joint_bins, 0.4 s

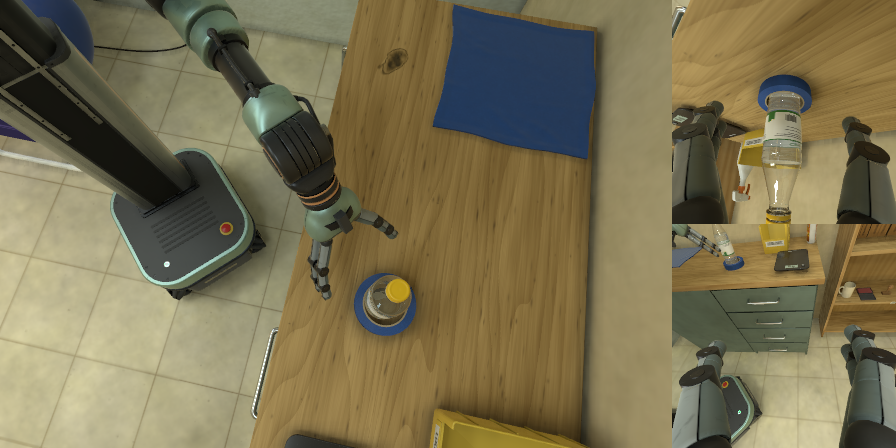R joints -11 42 87 103 -53 10, 477 -325 1033, 52 68 -52, 77 -63 -6, 126, tips 0 -75 146, 12 74 147, -12 74 147. L joints 6 14 85 12 -56 -84, 583 343 969, 58 5 -81, -11 99 -1, 126, tips 0 75 145, 12 -74 147, -12 -74 146. Torso joints 940. Camera 663 251 1608, -23 15 -96, 54 84 0

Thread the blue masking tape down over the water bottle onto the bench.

128 128 128 128 128 128 255 128 128 128 128 128 128 128 128 128 110 137 168 131 108 140 255 128 128 128 128 128 128 128 128 128 128
